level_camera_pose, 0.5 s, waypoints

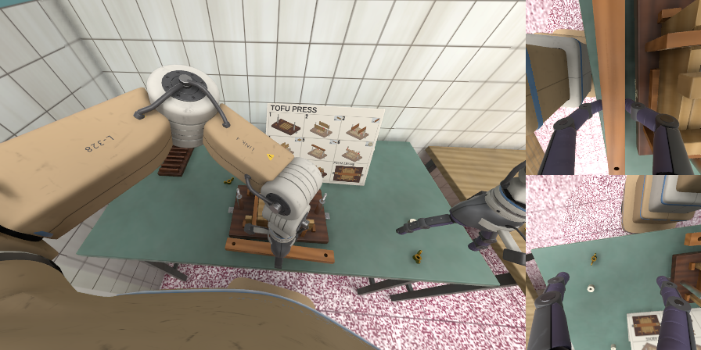R 396 415 144, 0 100 0, -97 0 25, 126, tips 0 -74 146, 0 74 147. L 43 538 154, 1 100 0, 12 0 99, 25, tips 0 22 145, 0 -20 146. Base. Head 14 52. Camera 593, 0 79 62, 100 0 0
R599604286500600500403500525126t500500500i500500500 L511634288501600500512500599025t500500500i500500500 B500500500 E500500

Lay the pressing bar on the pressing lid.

L512609302501600499510501599010t500480492i500529487
